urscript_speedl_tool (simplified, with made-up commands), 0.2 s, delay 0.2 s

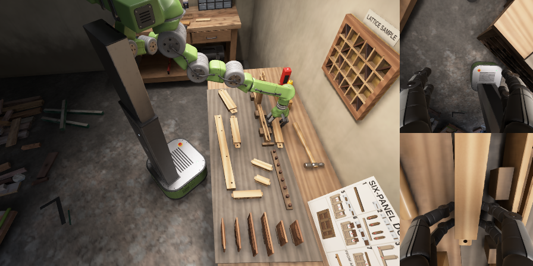R 393 959 800, 0 100 0, -100 0 -1, 40, tips 18 -26 146, 18 30 146, -18 27 146, -18 -29 147. L -209 758 1412, 0 100 0, 64 0 -77, 126, tips 18 74 147, 18 -74 147, -18 -74 147, -18 74 147. Base. Camera 989, -6 78 62, 100 8 0

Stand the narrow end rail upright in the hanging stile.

right: speedl(in_tool([0.001, -0.001, -0.018, 0.00, 0.00, 0.00]), a=5)
right: rq_move(215)
right: set_thumb([0.000, 0.000, 0.000])
right: set_index([0.000, 0.000, 0.000])
right: set_middle([0.000, 0.000, 0.000])
right: set_ring([0.000, 0.000, 0.000])
left: speedl(in_tool([0.000, 0.000, 0.000, 0.00, 0.00, 0.00]), a=5)
left: rq_move(0)
left: set_thumb([0.000, 0.000, 0.000])
left: set_index([0.000, 0.000, 0.000])
left: set_middle([0.000, 0.000, 0.000])
left: set_ring([0.000, 0.000, 0.000])
set_base([0.000, 0.000, 0.00])
